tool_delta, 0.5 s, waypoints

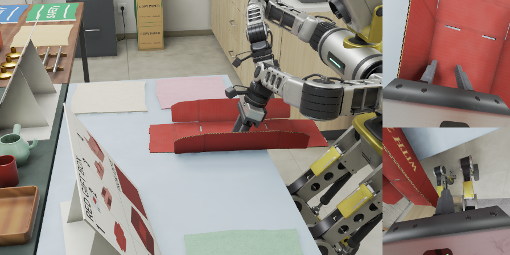R 256 688 1481, 23 92 -32, 0 33 95, 0. L 128 722 1273, -38 92 -3, -7 0 100, 45. Base. Camera 739, 0 48 88, 100 1 0

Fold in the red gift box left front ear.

R486490519500497501500 L497501506500499500501
